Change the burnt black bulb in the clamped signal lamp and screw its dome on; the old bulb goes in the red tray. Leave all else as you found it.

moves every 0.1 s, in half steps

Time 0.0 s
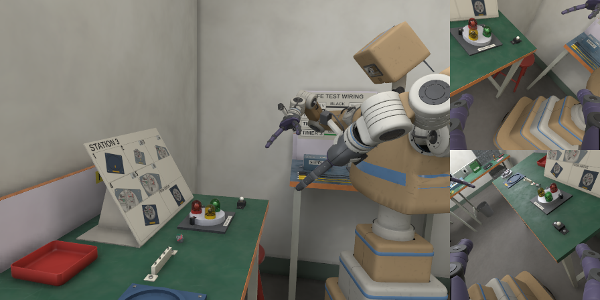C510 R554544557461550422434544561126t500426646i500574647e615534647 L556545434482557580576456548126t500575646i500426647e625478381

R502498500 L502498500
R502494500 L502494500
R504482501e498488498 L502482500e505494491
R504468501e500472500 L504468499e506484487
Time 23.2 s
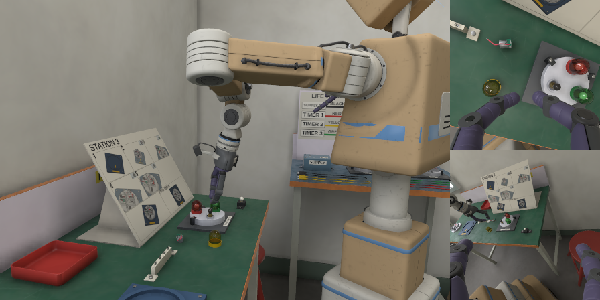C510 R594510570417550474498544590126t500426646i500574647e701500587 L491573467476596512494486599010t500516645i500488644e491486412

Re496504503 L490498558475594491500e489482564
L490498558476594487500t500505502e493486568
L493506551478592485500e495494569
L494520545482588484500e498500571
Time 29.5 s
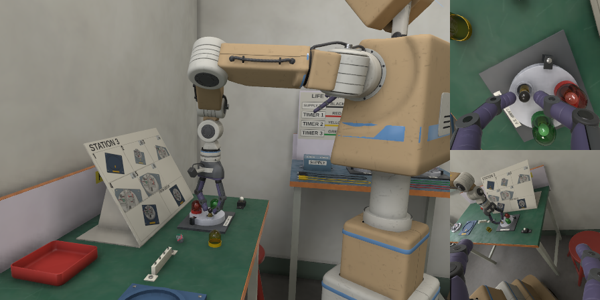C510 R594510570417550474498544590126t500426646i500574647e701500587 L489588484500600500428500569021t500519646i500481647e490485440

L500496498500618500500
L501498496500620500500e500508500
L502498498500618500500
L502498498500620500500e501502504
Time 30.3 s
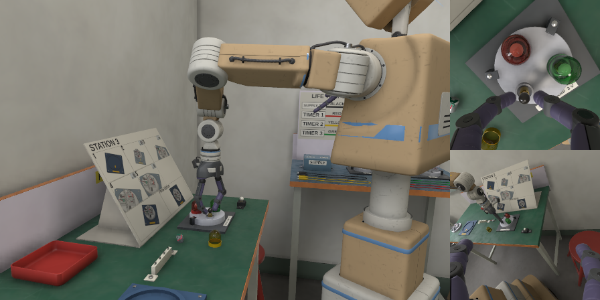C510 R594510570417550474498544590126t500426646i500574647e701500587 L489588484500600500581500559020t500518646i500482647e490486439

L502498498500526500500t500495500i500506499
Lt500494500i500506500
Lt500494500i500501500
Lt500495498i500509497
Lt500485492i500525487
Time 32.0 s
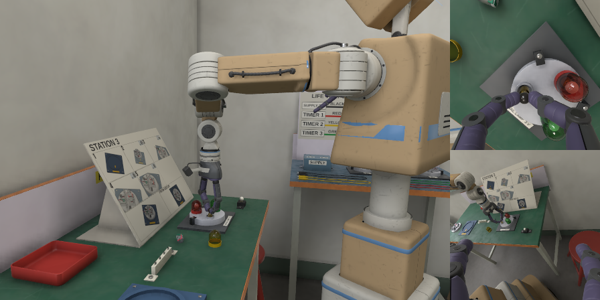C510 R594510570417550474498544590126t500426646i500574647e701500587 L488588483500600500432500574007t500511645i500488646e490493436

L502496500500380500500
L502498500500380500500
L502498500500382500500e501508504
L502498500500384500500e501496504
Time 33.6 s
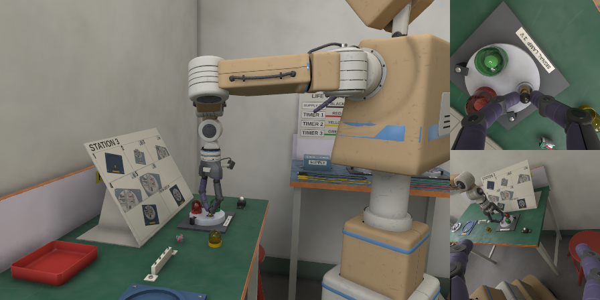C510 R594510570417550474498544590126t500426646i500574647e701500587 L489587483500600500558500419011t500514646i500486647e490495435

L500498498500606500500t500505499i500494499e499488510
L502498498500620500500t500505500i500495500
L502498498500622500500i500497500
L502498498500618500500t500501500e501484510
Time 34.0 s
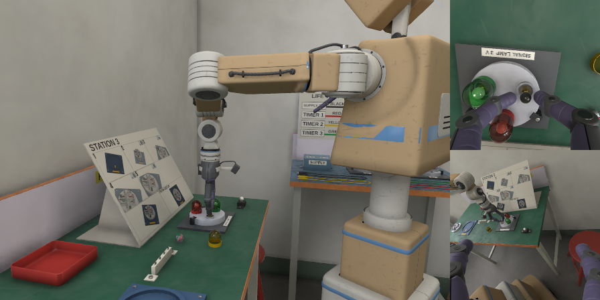C510 R594510570417550474498544590126t500426646i500574647e700501588 L489587483500600500490500401021t500519646i500481646e490493436

L502498498500620500500
L502498498500618500500
L500498498500620500500e502484512
L500496498500618500500
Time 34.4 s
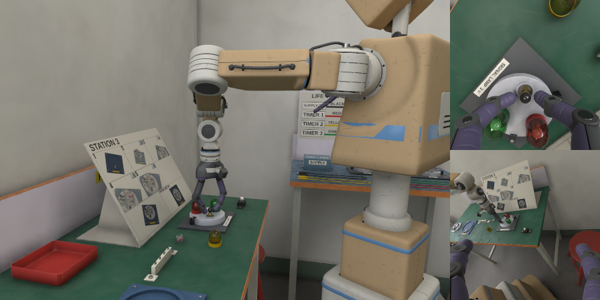C510 R594510570417550474498544590126t500426646i500574647e701500587 L489588483500600500411500455021t500519646i500481646e490489438

L502496498500618500500
L502498498500616500500
L502498500502618500500
L502498498502620500500
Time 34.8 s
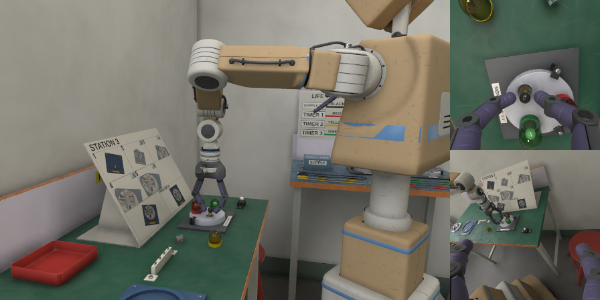C510 R594510570417550474498544590126t500426646i500574647e701500587 L489587483500600500409501541021t500519646i500481646e490487439

L500496498500618502500
L500496498500622502500e501502504
L502498498500618500500
L502498498500618500500e498506498
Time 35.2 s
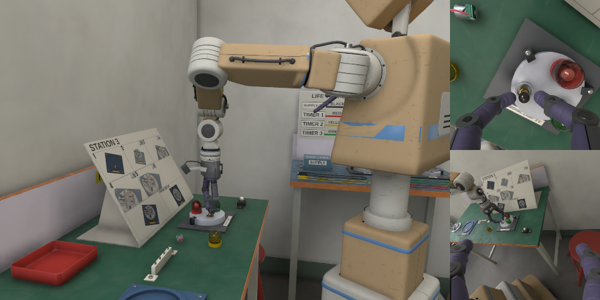C510 R594510570417550474498544590126t500426646i500574647e701500587 L489587483500600500475500597021t500519646i500481646e490486439

L502498498500618500500
L500498498500620500500e498502500
L500496498500620500500
L502498498500616500500
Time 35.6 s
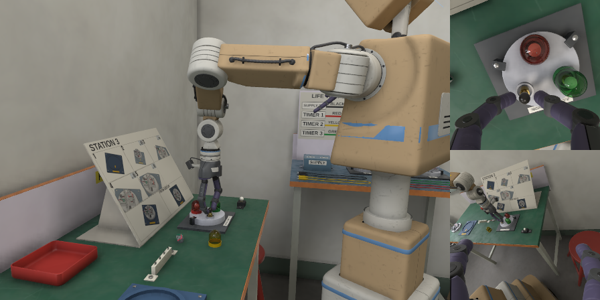C510 R594510570417550474498544590126t500426646i500574647e701501587 L489587483500600500559500581021t500519646i500481646e490486439

L502498498500594500500t500495500i500504500
L500496498500546500500
Li500504500
Lt500495500i500505500
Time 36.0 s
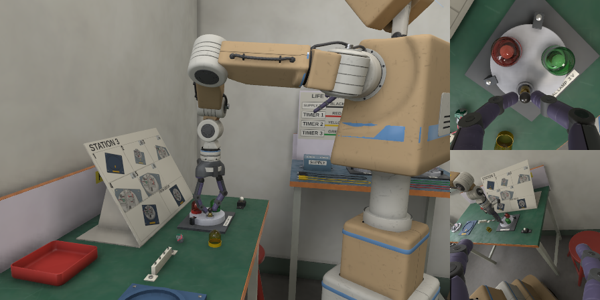C510 R594510570417550474498544590126t500426646i500574647e701501587 L489587483500600500587500549014t500515646i500485646e490484440

Lt500498500
Lt500501500i500505500
Lt500490496i500514494
Lt500480490i500527485
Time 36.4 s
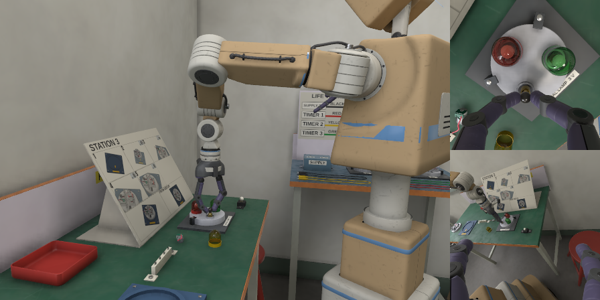C510 R594510570417550474498544590126t500426646i500574647e701501587 L488587483500600500587500549009t500514646i500488646e490484440

L502500500502492500500t500472484i500536476
L502500500502450500500
L502498498500406500500
L502498498500386500500t500475486i500536477
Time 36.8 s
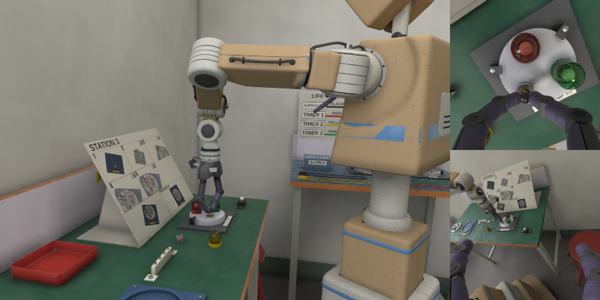C510 R594510570417550474498544590126t500426646i500574647e701501587 L489587483500600500555500583006t500512645i500488646e490486439

L502498500500382500500
L502498500500380500500
L502498500500380500500
L502498500500382500500
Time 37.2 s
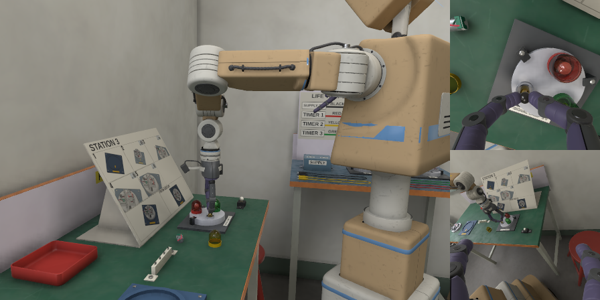C510 R594510570417550474498544590126t500426646i500574647e700501587 L489587483500600500471500596006t500512645i500488646e490490437

L502498500500382500500e500512500
L502498500500380500500
L502498500500380500500
L502498500500380500500
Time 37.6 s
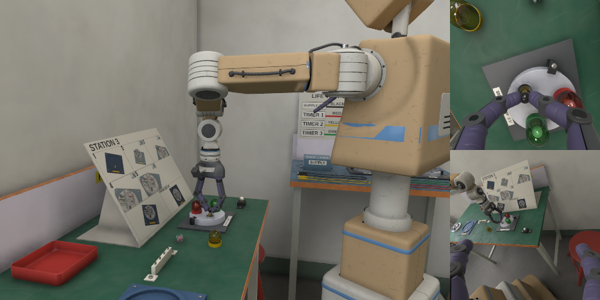C510 R594510570417550474498544590126t500426646i500574647e700501587 L489587483500600500407500537006t500512645i500488646e490493436

L502498500500382502500e500512502
L502498500500382502500
L502498500500382500500
L502498500502380500500e500498502
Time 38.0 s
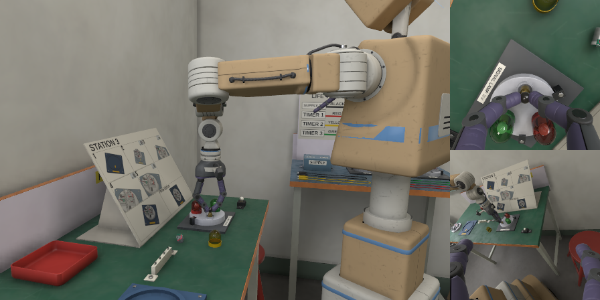C510 R594510570417550474498544590126t500426646i500574647e700501588 L489587483500600500408500461006t500512645i500489646e490496435

L502498500502380500500
L502498500500382500500e501502506
L500498500500384500500e501498506
L500498500500382500500
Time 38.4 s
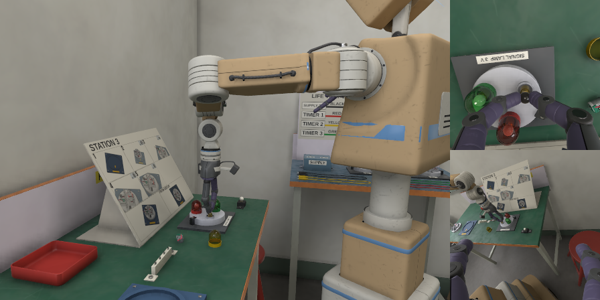C510 R594510570417550474498544590126t500426646i500574647e701500587 L489587483500600500483500401006t500512645i500489646e490495435

L502498500500380500500e501500504
L502498498500382500500e500496502
L500498498500388500500t500480490i500528484
L500498498500430500500t500493497i500510496
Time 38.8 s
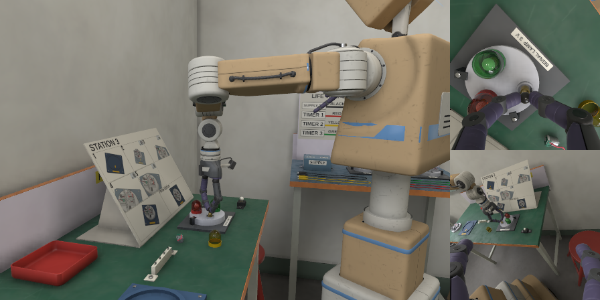C510 R594510570417550474498544590126t500426646i500574647e701500587 L489587483500600499561499421007t500512645i500488646e490495435

L502498498502482500500t500501500i500499500
L502500498502544500500t500503500i500497500
L502500498500592500500t500504500i500496500e499488510
L502498498500612500500
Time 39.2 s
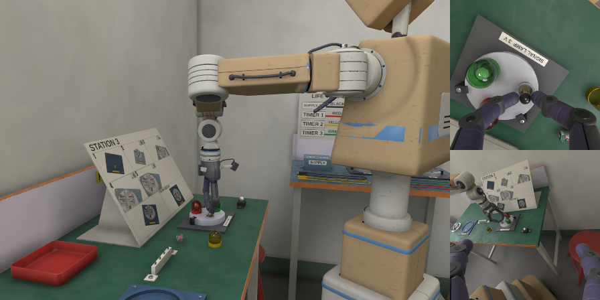C510 R594510570417550474498544590126t500426646i500574647e701501587 L489587483500600500524500403015t500516645i500485646e490495435

L500496498500616500500
L500498498500616500500t500501500i500498500
L502498498500616500500t500502500i500498500e501486510
L502498498500614500500i500498500
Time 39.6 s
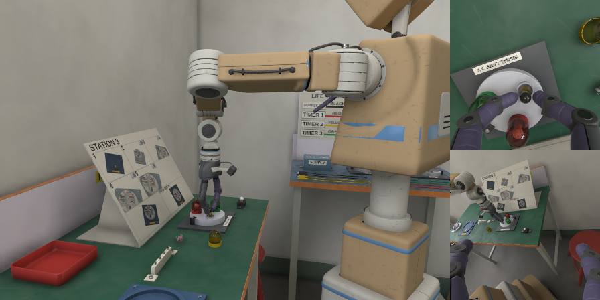C510 R594510570417550474498544590126t500426646i500574647e701500587 L489587483500600500442500418019t500518645i500482646e490492436

L502498498500612502500
L502498498500614500500e502482512
L500496500500616500500
L500496498500614500500
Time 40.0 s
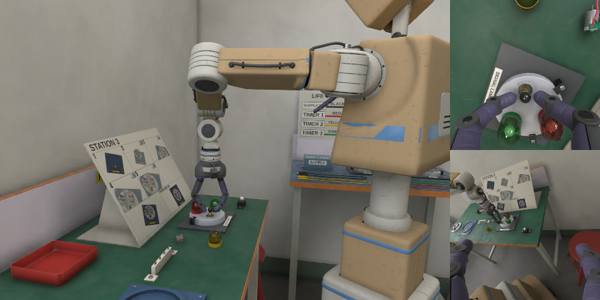C510 R594510570417550474498544590126t500426646i500574647e701501587 L489587484500600500400500490021t500519645i500482646e490488438

L502496498500614500500t500500501
L502498498500616500500
L502498498502616500500
L502498498502616500500
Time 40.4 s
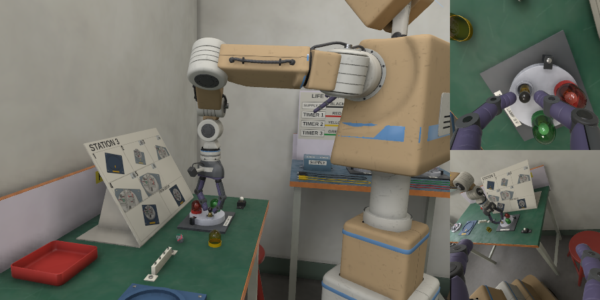C510 R594510570417550474498544590126t500426646i500574647e701501587 L489587483500600500421500561021t500519646i500482646e490486439

L502498498500616500500e501500506
L500496498500614500500
L500498498500614500500e501500506
L502498498500616500500e498506500
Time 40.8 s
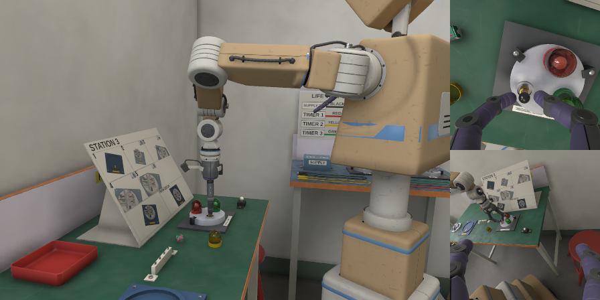C510 R594510570417550474498544590126t500426646i500574647e701500587 L489587484500600500505500600021t500519646i500482646e490485439

L502498498500616500500
L500498498502616500500e500504500
L500496498502606500500t500494500i500504501
L502498498500566500500
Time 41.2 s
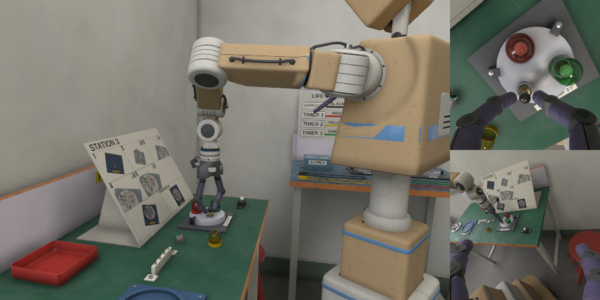C510 R594510570417550474498544590126t500426646i500574647e701501587 L489587483500600500575500566016t500516646i500483647e490486439

Lt500494499i500505500
Lt500494500i500506500
Lt500498499i500503499
Lt500489495i500517492
Lt500480489i500531483
Lt500473484i500539475
Lt500474485i500537476
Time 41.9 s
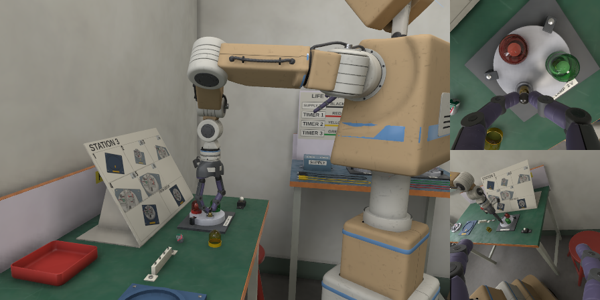C510 R594510570417550474498544590126t500426646i500574647e701501587 L489587484500600500578500563008t500511646i500487646e490486439

L500496498500476502500i500538476
L499494496500432502500
L499494496500400500500
L500494498500390500500
